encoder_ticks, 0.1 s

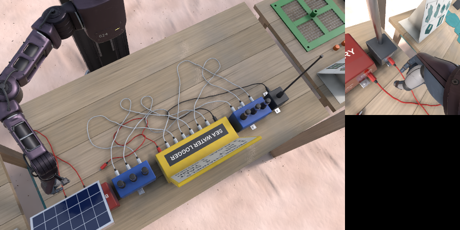R joints 100 59 -113 68 84 -68 91, 560 -431 97, 9 39 -92, 25 -90 -36, 15, tips 13 20 105, 13 59 105, 5 37 62, -8 34 55, -18 33 50. Torso joints 632. Base. Camera 810 -175 1231, -24 20 -95, 50 86 6
3181,2722,765,2822,3004,1276,3085,15,13,20,105,13,59,105,5,37,62,-8,34,55,-18,33,50,632,0,0,2048

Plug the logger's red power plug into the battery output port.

3202,2679,732,2861,2977,1261,2886,16,13,20,105,13,59,106,5,37,62,-8,34,55,-18,33,50,630,0,0,2048
